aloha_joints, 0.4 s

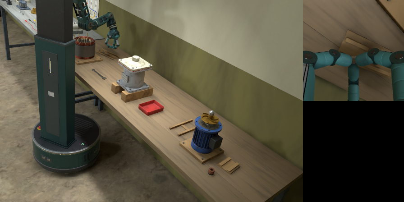R joints 9 15 83 -40 -103 -87, 440 -126 86, 0 0 -100, 33 94 0, 8, tips 0 -12 136, 11 7 136, -10 6 136. Torso joints 761. Base. Camera -1611 -1150 986, 82 25 -51, 37 -92 13
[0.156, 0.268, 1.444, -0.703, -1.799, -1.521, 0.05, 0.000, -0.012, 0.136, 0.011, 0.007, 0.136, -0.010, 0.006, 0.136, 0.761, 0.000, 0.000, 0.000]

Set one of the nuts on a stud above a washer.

[0.156, 0.268, 1.433, -0.702, -1.790, -1.514, 0.00, 0.000, -0.006, 0.132, 0.003, 0.002, 0.130, -0.002, 0.001, 0.130, 0.804, 0.000, 0.000, 0.000]
